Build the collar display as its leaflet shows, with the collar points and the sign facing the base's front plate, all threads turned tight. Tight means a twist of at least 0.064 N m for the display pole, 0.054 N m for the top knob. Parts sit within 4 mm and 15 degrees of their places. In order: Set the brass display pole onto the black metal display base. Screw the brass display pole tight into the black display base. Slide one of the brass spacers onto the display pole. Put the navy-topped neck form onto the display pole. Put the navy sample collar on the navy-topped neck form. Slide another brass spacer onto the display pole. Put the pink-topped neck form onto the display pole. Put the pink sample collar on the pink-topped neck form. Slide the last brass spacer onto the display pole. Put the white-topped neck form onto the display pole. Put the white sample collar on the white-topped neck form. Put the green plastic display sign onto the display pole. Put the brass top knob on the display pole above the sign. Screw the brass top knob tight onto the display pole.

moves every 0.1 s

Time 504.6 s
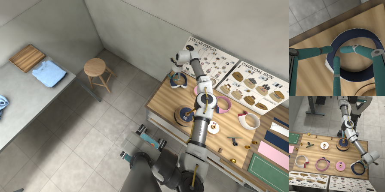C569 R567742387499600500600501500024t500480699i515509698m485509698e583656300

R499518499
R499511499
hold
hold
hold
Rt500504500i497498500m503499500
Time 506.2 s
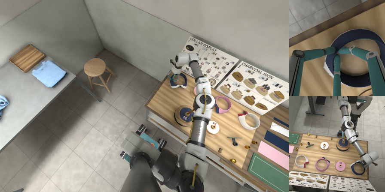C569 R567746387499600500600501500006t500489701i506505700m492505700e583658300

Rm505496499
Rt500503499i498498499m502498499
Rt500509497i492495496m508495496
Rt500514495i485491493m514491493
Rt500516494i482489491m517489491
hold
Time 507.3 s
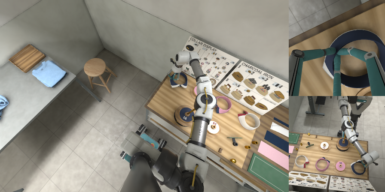C569 R567742387499600500600501500000t500491699i503503699m495504699e583656300

R500449490500503499500
R500442482500505500500e523462488
R501439476500508500500e528459482
R501438471500509500500e528460481
R501439469499510500500
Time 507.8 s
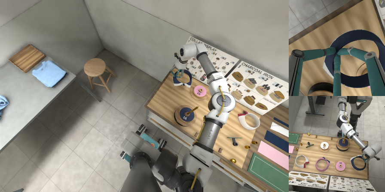C569 R568719380500600501600500492000t500491699i503503699m495504699e594640294

R501438469499510500500
R501439469499510500500
R501438469499510500500
R501439469499510500500e513464477
R501438470499510500500
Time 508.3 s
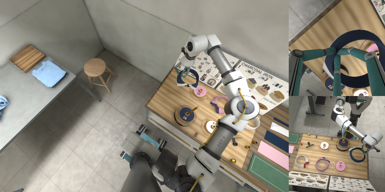C569 R569690365500600501597500475000t500491699i503503699m495504699e602624283

R500439470500510500500
R500439468499510501500
R501442465499510500500
R502449458499510500500
R503459450500511500500
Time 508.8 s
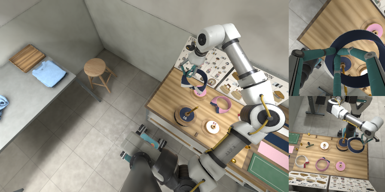C569 R570667352500600501593501462000t500491699i503503699m495504699e607610272

R504475441500511500500
R504489436499511500500
R504502434499511500500e531497451
R504510435499510500500e530501451
R503522441499509500500e528508455
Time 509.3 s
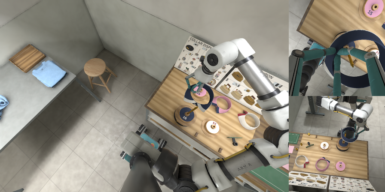C568 R572663323500600501584501446000t500491699i503503699m495504699e620606252

R502534451499507500500e525515464
R501549469e521523479
R499559486499502501500e516527493
R498565497e513530502
R498566500e511529504
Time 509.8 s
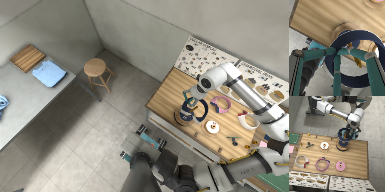C568 R572686313499600501581501442000t500491699i503503699m495504699e628615244

R498566500
R498566499
R498565499
R498561500
R498551500e504524506
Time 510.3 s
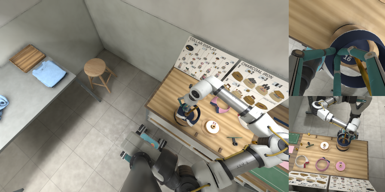C568 R572715313499600500582501442000t500491699i503503699m495504699e631628247

R498538500e502515504
R498521499e501510502
R499509499e501504499
Re501503498
hold
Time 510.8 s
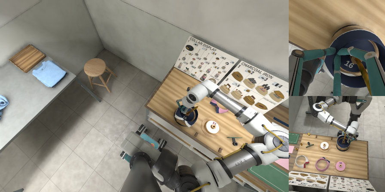C568 R572723313499600500582501442000t500491699i503503699m495504699e631632249

hold
R498505499500497499500
R497511498500494498500
R497516499500494498500
R498517500
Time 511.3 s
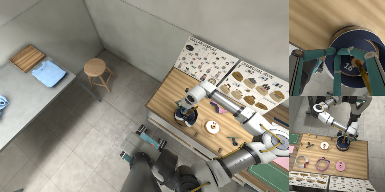C568 R572727312501600500585500447000t500491699i503503699m495504699e631633250

R498517499
R498515499
R498510499
hold
hold
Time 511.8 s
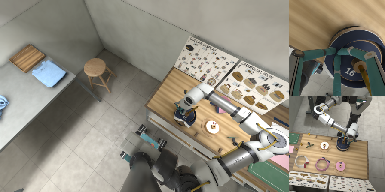C568 R572732312501600500585499447000t500491699i503503699m495504699e631636251

R499499500
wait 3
Rt500507497i492495496m508495496
Rt500500501i500500501m500500501
Rt500499500i501500500m499500500
Rt500499500i501500500m499500500
Rt500498499i502501499m499501499
Rt500498499i503501499m498501499
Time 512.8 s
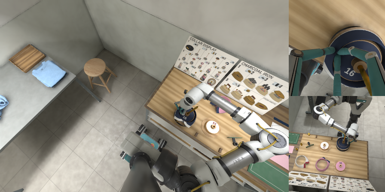C568 R572732312501600501585499447005t500488699i505505700m493505699e631636251

Rt500491500i512506500m492504500
Rt500487500i515507500m487506500
Rt500486500i515508500m486507500
Rt500493500m491505500
Ri504502500
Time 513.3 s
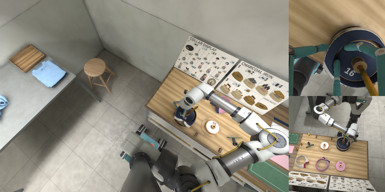C568 R572732312501600501585499447038t500473699i522513699m479512699e631636251

hold
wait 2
R499492500
R499480500
R498464500
R498449500e499474489
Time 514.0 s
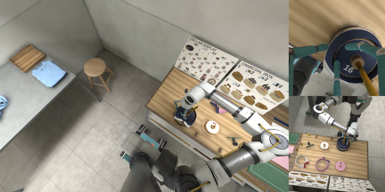C568 R572726312501600501585500447042t500472699i524514699m477514699e631633250

R498438500
R499432500
R499431499
R499431499
R498431500e494471489
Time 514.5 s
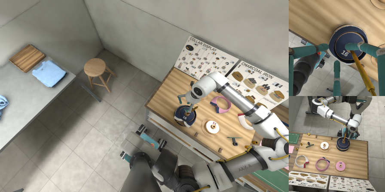C568 R572698312501600501585500447042t500472699i524514699m477514699e629621245

R498431500e492470490
R503435497500499499500
R514443490499497499500
R529456482499495498500
R543470474498492497500
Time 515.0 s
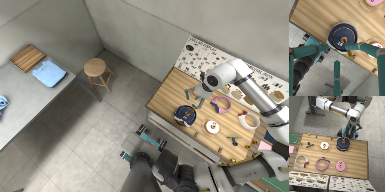C568 R577672310502600501586499450042t500472699i524514699m477514699e628611238

R551482469498490496500e515507455
R555487467497490496500e515511454
R556490466498490495500e513513454
R556493466498489495500e511514454
R556499467498489495500
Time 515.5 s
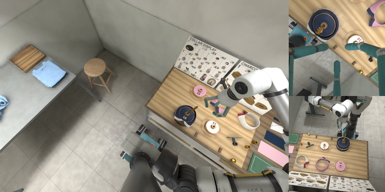C568 R601666296507600499593493463042t500472699i524514699m477514699e633615219

R555507467498489495500
R554516468498489495500
R551525470498489495500
R548532471498489495500e504527457
R546537473498489495500
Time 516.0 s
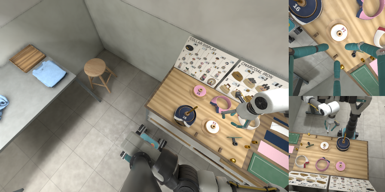C568 R625674282514599498597486480042t500472699i524514699m477514699e636626201

R545540474499489495500
R545540474499489495500
R545540474500490495500
R545540474500490494500
R544540473500490494500
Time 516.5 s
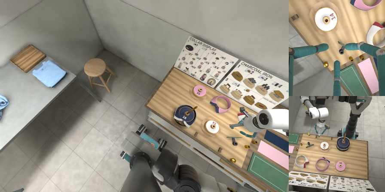C568 R646692271521598500598479496042t500472699i524514699m477514699e635638184

R544540473500489495500
R545541473500489495500
R545540473500489495500
R545540473500490495500
R545540473501490495500
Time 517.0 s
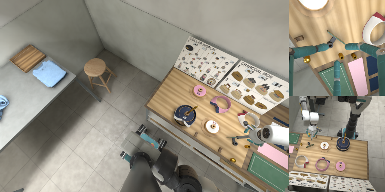C568 R664709261527596503596473510042t500472699i524514699m477514699e630648170

R545540473501490495500
R546540473501489495500
R545539474501489495500
R544539474501490495500
R538534477501491495500
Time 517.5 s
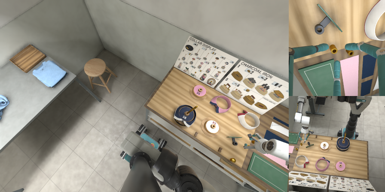C568 R687729249532594509591466526042t500472699i524514699m477514699e625653161

R531527480501493496500
R520517487501495497500
hold
R502502498
hold
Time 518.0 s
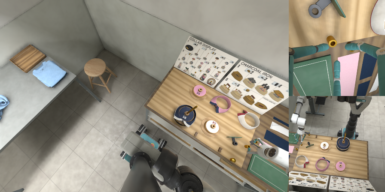C568 R696737244535593513587463532042t500472699i524514699m477514699e624654160

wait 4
R498498501
hold
R498498501
hold
R498498500
hold
R498504500
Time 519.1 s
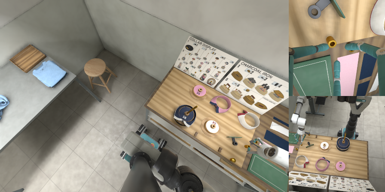C568 R696737244535593513587463532042t500472699i524514699m477514699e624653160

R499514500
R500522500
R500525500
R499524500
R499522500
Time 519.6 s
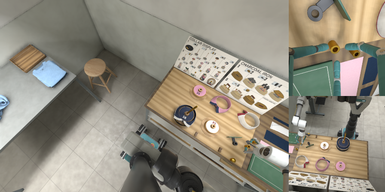C568 R696745244535593513587463532042t500472699i524514699m477514699e625654162

R498517499
R499509500
R498503500
hold
hold
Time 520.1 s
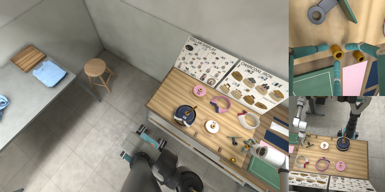C568 R696750244535593513587463532042t500472699i524514699m477514699e626654163

hold
Rt500504500i496498500m503498500
hold
Rt500504500i496498500m503498500
Rt500504500i496498500m503498500
Rt500504500i496498500m503498500
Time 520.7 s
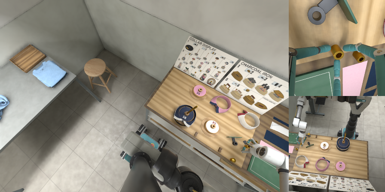C568 R696750244535593513587463532030t500479699i518511699m481511699e626654163

Rt500504500i496498500m503498500
Rt500504500i496498500m503498500
Rt500504500i497498500m503498500
Rt500504500i496497500m503498500
Rt500499500i499499500m501500500
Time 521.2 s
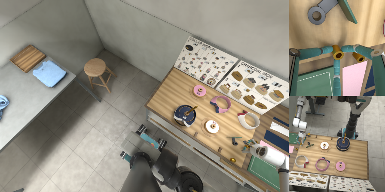C568 R696750244535593513587463532022t500483699i515509700m484509700e626654163

Rt500504498i493495497m507496497
Rt500510497i486492495m514492495
Rt500513496i483490493m517490494
Ri483491493m516491494
R499492500
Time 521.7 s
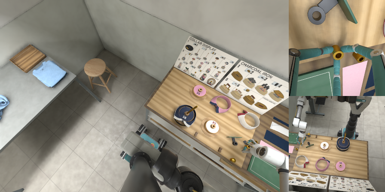C568 R696750244535593513587463532019t500485698i514507699m486508699e626654163

R499480500t500507498i488495496m510494496
R494466502500499500500
R487456506500498500500m511495496
R475453513500497500500i488494496m513494496
R463456522500495501500t500509497i486493495m515493495
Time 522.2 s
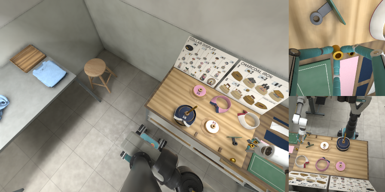C568 R691735247534593514586463534019t500485698i513508699m485508699e624653160

R454461526499494501500t500510497i484492494m516492494
R450464529499493501500t500511497i483492494m517492494
R449465529499493501500
R449465530500493501500
R449465530500493501500i483492493
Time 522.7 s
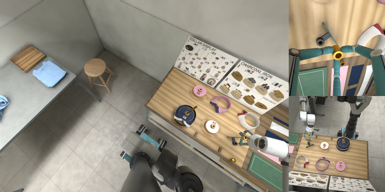C568 R673722258532593516583464542018t500486698i513508699m485508699e625652161

R449465530500493501500
R449465529499493501500
R449465529499493501500
R449465529499493501500
R449465530500493501500
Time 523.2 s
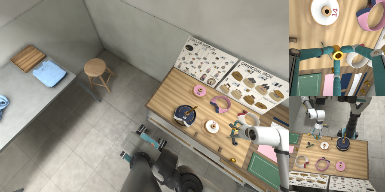C568 R651707272529594519579465551018t500486699i513508699m485508699e630649170

R449465530500493501500
R449465530500493501500
R449465529499493501500e509472536
R449465529499493501500
R449464529499493501500
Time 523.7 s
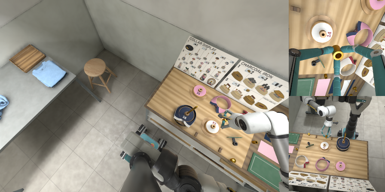C568 R627690286526594521573467560018t500486699i513508699m485508699e636639187

R447464530499493501500
R449466530500493501500i482493494
R449466529500493501500
R449467527500493501500e496472544
R448470525500493501500
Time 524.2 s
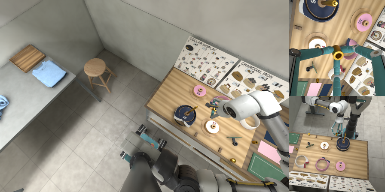C568 R606676299523595523566468567018t500486698i513509699m485508699e637627208

R448477520500494500500
R450485513500495500500
R455492506499495501500
R461497501i482492493m518492493
R471500499500497501500
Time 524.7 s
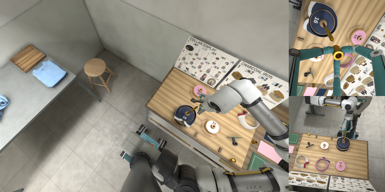C568 R587672303520595524562469572018t500486698i513509699m485509699e634618225

hold
hold
R498499499
hold
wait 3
R499499499
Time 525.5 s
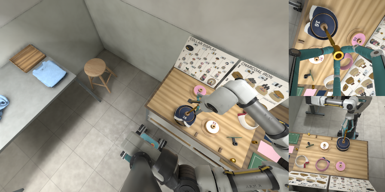C568 R584672303520595524561469573018t500486698i513509699m485509699e634617226

hold
R498499499
Ri482493493m518493493
hold
hold
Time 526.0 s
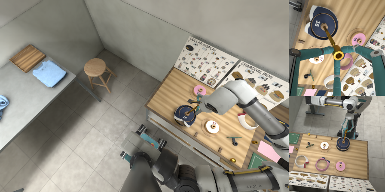C568 R584673303520595524561469573018t500486698i513509699m486509699e634617226

R499504501499500500500e501502497
R499509502498500501500e501504499
R499513502497500501500e502506500
R498514501
R498514500
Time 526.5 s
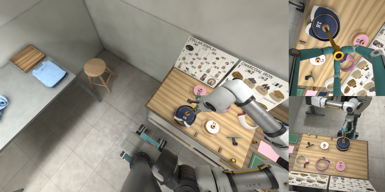C568 R584677303519596521561472574018t500486698i513509699m486509699e633618227

R498515500
R499518500
R499522500
R498532500
R498543500e506518499
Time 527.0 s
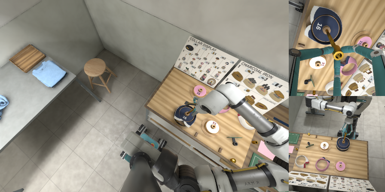C568 R584688304519596521561472574018t500486698i513509699m486509699e635622228

R498553499
R498557500
R498558499
R498557499
R498551499
